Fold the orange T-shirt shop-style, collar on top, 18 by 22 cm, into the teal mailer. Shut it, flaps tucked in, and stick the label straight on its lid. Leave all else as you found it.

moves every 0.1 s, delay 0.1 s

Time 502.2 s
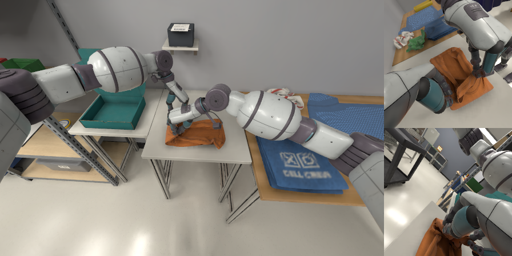C548 R486622356476596515403477496000t521547654i530565656m505560655e622586301 L481623387467594487405468505001t522452652i530431653m506430653e395550321 E500548

R520501500499499507500 L520500501501500505500
R520501500499499506500 L519500501501500505500
R521501500499499506500 L519500500501500504500
R521501500499499506500 L520500500501500504500
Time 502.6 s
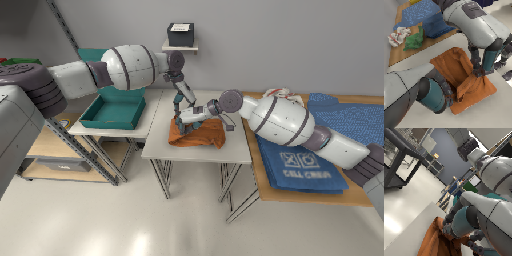C548 R494622355467594513406468495000t521547654i530565656m505560655e630588293 L488623387461591487408461505001t522452652i530431653m506430653e403549324 E500548

R520502500499499505500 L518500500501500504500e518495507
R512501500499500503500 L512500500e512495505
L504500500
hold
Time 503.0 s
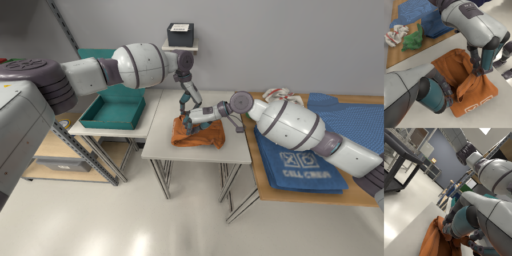C548 R500622355461591512408462495000t521547654i530565656m505560655e634590286 L494623387457589488410457504001t522452652i530431653m506430653e409547327 E500548

hold
R500500500
hold
L501500500
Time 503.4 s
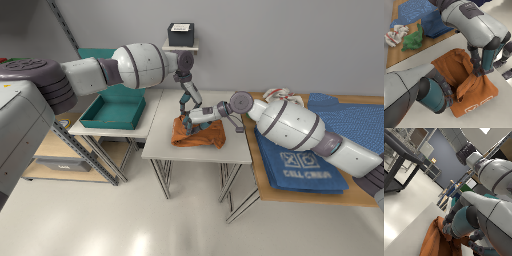C548 R501622355462592512408462495000t521547654i530565656m505560655e635590286 L494623387457590488410457504001t522452652i530431653m506430653e410547327 E500548

R501500500
hold
hold
hold
R502500500500500501500 L503500500
